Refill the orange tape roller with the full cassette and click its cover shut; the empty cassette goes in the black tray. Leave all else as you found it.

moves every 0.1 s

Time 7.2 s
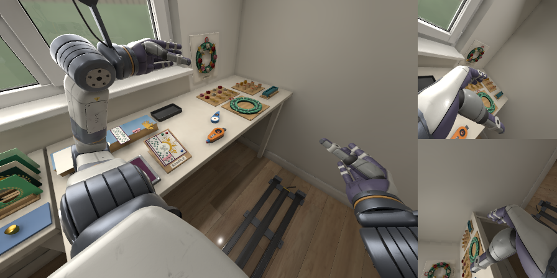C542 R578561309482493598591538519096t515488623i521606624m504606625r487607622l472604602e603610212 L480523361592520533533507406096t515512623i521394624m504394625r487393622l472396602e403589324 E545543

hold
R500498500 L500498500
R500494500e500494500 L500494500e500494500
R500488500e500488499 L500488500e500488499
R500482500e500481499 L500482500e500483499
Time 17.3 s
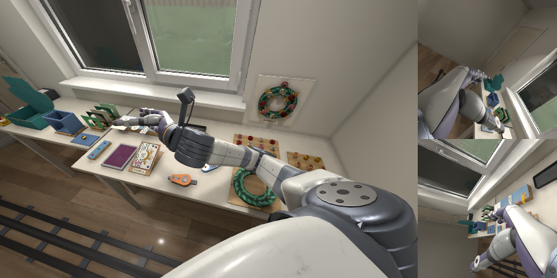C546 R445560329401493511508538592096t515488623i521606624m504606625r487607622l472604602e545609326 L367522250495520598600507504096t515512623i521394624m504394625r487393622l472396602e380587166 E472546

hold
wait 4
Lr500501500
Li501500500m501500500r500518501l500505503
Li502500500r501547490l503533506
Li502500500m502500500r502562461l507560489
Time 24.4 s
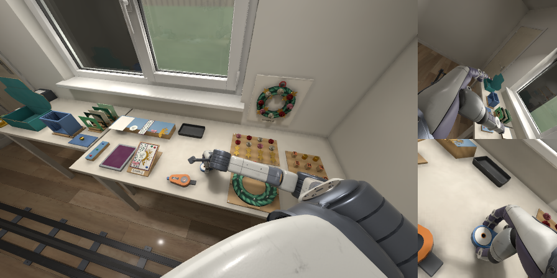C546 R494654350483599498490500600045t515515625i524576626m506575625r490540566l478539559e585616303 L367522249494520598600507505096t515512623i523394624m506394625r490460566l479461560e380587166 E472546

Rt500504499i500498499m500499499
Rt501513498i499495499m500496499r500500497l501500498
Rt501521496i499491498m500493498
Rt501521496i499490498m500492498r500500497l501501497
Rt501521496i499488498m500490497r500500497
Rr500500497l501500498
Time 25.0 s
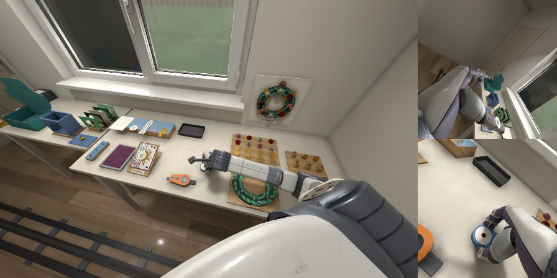C546 R495654350483599498490500600042t515517624i524575625m506574625r490540562l479540555e585616303 L367522249494520598600507505096t515512623i523394624m506394625r490460566l479461560e380587166 E472546

Rr500500497l500500498
Rr500500497l500500498
hold
R500494500r500501497l500501498
R500485500
R501480500501494500500 L501502502500503499500t500489501i500513501m500512500
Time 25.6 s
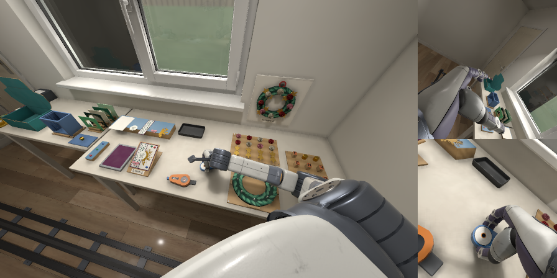C546 R495652350483598498490500600042t515517624i524575625m506574625r490541558l478541552e585616303 L367522249494520598600507505096t515512623i523394624m506394625r490460566l479461560e380587166 E472546

R502482499501484500500r500501499l500501499 L502506506501507498500
R504488500500476500500 L504512512502514496500t500493501i501506500m500511500
R505494500499472500500 L506519518503520495500t500495500i501502500
R505497499499470500500t502521496r500501499 L508524524504526493500t500490501i500505501m500504500r500500499l500500499
R505499499500469501500 L510526529504529493500t500497500i500502500m500501500
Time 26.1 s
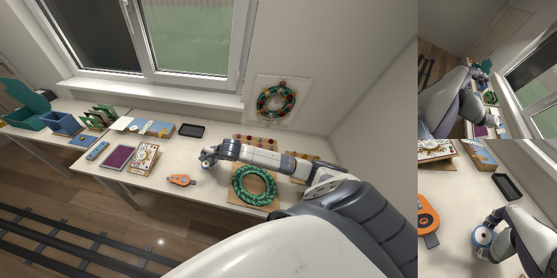C546 R496646349486599492451500587042t515517624i524575625m506574625r490542557l478542551e596604308 L371529257523515596597500477075t515498625i524408626m506408625r490460566l479461560e385597167 E472546

R505499499500469501500 L512527533504530493500t500492500i499505500m500505499
R505500499500469501500 L514529537504530493500t500503499i500498499m500499500
R504500499500470500500 L517529541503531493500r500500501
R505500499500470500500 L520528545501531494500
R504500499499470500500 L524527548499530495500t500502500i500499500
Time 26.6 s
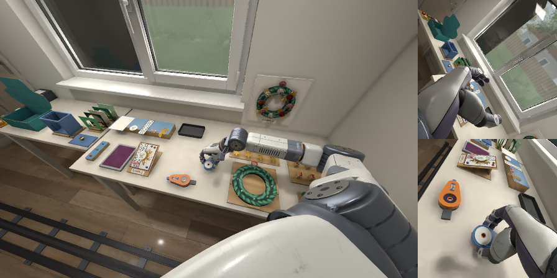C546 R499646348492599485413500549042t515517624i524575625m506574625r490542556l478542551e601592314 L381543276572504570570492429075t515498624i524408625m506408625r490460566l479461559e385602174 E472546

R504500499499470500500 L529525550496528497500
R504500499500470501500 L533522549493525500500
R505500499500470501500 L538520547490521504500
R505500498500470500500 L543518543487517508500e474473544
R504501497500470500500 L549517539483512512500e479477549
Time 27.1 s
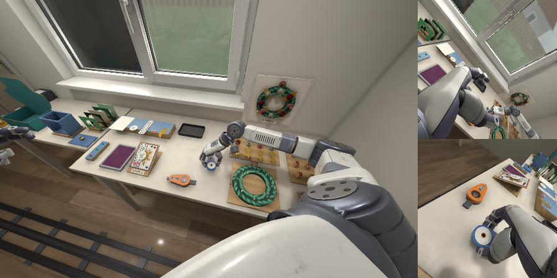C546 R502646347500599483400500497042t515517624i524575625m506574625r490542556l478542551e596592318 L400554299594512532534481408076t515499624i524408625m506408625r490460566l479461559e372592192 E472546

R504501498500470500500 L553518536482508515500
R504503499500471500500 L555520533482505518500
R504506499500475500500 L555522529482502520500
R503512498500482500500 L555525526484500522500
R502517499500490500500 L555529524487498523500
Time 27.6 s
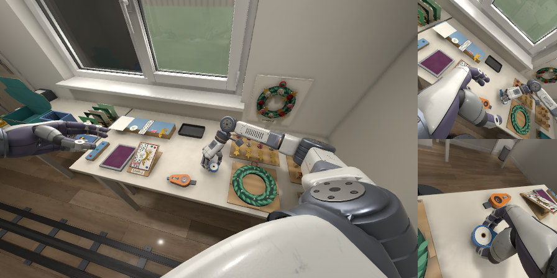C546 R504649346508598485412500453042t515517624i524575625m506574625r490542556l478542551e587595323 L428567315586548514535463414076t515499624i524408625m506408625r490460566l479461559e368583223 E472546

R501517500 L553533522490498524500
R500513500t501513498i499493499m500494499 L550537519492499525500
Rt500502500i500499500m500499500 L547543517495500525500
Rt500498500i500502500m500502500 L543547515499501524500
Rt500496500i500504500m500504500 L539552513502504523500
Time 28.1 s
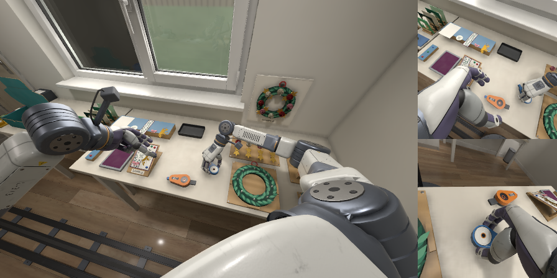C546 R504654347508598485413500450045t515515624i524576625m506575625r490542556l478542551e585598323 L453589324557582508550472418076t515499624i524408625m506408625r490460566l479461559e379579253 E472546

Rt500493500i500508500m500509500r500499501l500499501 L533555511505508521500e526515526
Rt500488500i500512500m500514500r500497503l500498504 L526559509506512518500
R500497500t500492500m500510500r500499506l500499503 L520563508506516515500
R500491500r500499505l501498503 L514565508506521512500
R500484500l501499504 L509562507505524508500
